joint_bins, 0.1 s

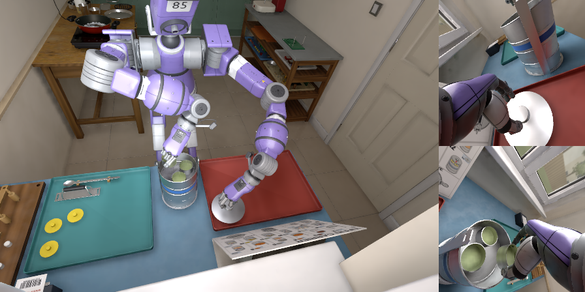R joints 137 7 -115 105 84 -101 118, 450 -45 228, -19 -32 -93, 85 -52 0, 32, tips 15 14 124, 15 78 125, 6 45 63, -10 43 56. L joints 101 43 -96 71 118 -47 -61, 572 174 72, 0 0 -100, -31 95 0, 52, tips 15 -14 124, 24 -81 125, 6 -80 125, -10 -40 67. Torso joints 415. Base. Camera 990 -51 879, -65 22 -73, 22 97 10

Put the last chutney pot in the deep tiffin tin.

124 126 126 126 126 129 131 45 128 128 128 128 128 128 128 128 128 128 128 128 128 128 128 128 128 128 128 138 128 128 128 128 128 128 128 128 128 128 128 128 128 128 128 128
